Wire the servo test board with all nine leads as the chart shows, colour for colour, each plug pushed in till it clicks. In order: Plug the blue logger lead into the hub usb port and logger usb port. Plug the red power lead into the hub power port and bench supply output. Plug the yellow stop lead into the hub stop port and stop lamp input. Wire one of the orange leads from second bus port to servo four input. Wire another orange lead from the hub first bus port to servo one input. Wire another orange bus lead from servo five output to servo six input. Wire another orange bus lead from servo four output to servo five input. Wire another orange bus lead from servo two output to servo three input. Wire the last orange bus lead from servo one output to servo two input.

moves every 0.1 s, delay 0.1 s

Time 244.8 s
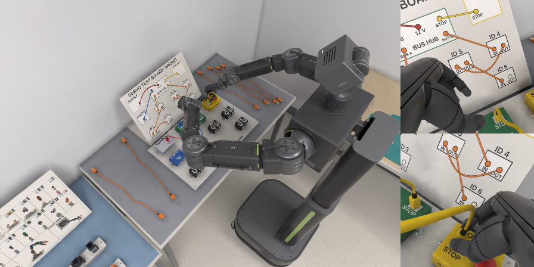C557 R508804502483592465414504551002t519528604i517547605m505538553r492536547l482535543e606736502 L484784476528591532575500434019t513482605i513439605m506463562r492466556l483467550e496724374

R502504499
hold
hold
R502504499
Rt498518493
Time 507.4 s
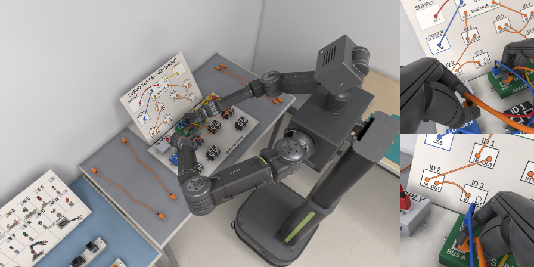C557 R478806457467587464426499567000t496545595i516532598m505539553r491536547l482535543e580742472 L478783424526590534576502436002t513471604i513451606m506462553r491464547l482465543e499710329

R502509500
Rt518515494i502491493m500499500
R501509499
R500509498500500499500
R500508498
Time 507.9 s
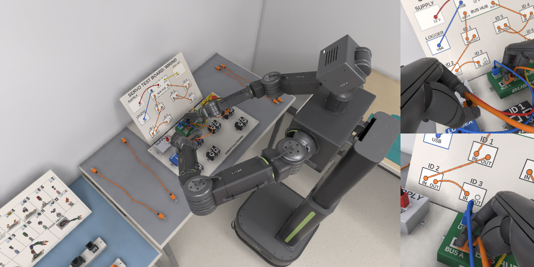C557 R478807458467587465426499567000t497547595i517528596m505539553r491536547l482535543e580743471 L479783424526590534576502436002t513471604i513451606m506462553r491464547l482465543e499710329

Lt504481492
Ri502494496
hold
hold
hold
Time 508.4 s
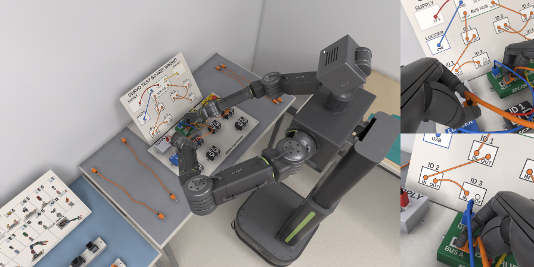C557 R478807458467588465426499567000t497546595i517528595m505539553r491536547l482535543e579743471 L479783424526590534576502436002t514471604i513451606m506462553r491464547l482465543e499710329

hold
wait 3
R500508498
hold
hold
hold
